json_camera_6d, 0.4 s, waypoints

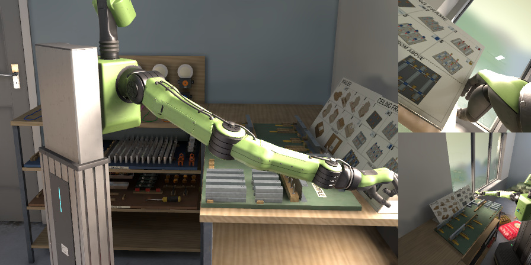R 551 187 1238, 63 74 23, 77 -62 -15, 28, tips 15 25 124, 24 68 126, 6 68 126, -10 40 66. Base. Camera 579, 0 -96 -28
{"arm": {"position": [0.551, 0.187, 1.238], "rotation": [-0.030, -0.277, 0.960, 0.772, -0.616, -0.153], "gripper": 0.028, "thumb": [0.015, 0.025, 0.124], "index": [0.024, 0.068, 0.126], "middle": [0.006, 0.068, 0.126], "ring": [-0.010, 0.040, 0.066]}, "base": [0.000, 0.000, 0.000]}

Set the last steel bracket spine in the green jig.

{"arm": {"position": [0.550, 0.180, 1.261], "rotation": [-0.056, -0.278, 0.959, 0.779, -0.613, -0.132], "gripper": 0.029, "thumb": [0.015, 0.025, 0.124], "index": [0.024, 0.069, 0.126], "middle": [0.006, 0.068, 0.125], "ring": [-0.010, 0.040, 0.066]}, "base": [0.000, 0.000, 0.000]}
